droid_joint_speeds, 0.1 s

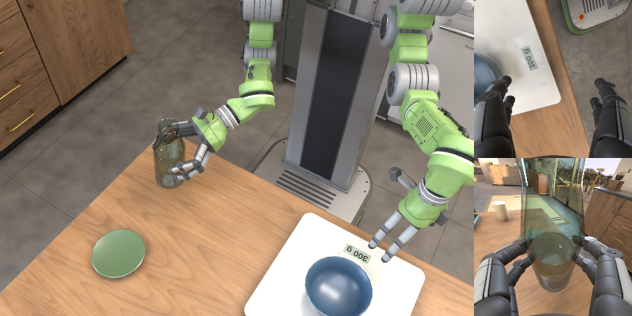R joints -29 0 -7 125 101 84 -72, 561 -157 149, 85 -42 -32, -40 -91 12, 58, tips 18 -37 146, 18 37 146, -18 40 146, -18 -39 146. L joints 28 -26 93 49 119 154 67, 428 366 117, 3 -7 -100, -93 36 -5, 126, tips 18 74 147, 18 -74 147, -18 -74 147, -18 74 147. Torso joints 633. Camera 1019 326 960, -53 -34 -78, -54 84 0

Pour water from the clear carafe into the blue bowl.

[-0.29, 0.16, 0.05, -0.22, 0.12, -0.09, -0.47, 0.65, 0.000, 0.000, 0.000, 0.000, 0.000, 0.000, 0.000, 0.000, 0.000, 0.000, 0.000, 0.000, 0.00, 0.01, 0.00, 0.00, 0.00, 0.00, 0.00, 0.00, 0.000, 0.000, 0.000, 0.000, 0.000, 0.000, 0.000, 0.000, 0.000, 0.000, 0.000, 0.000, 0.000]
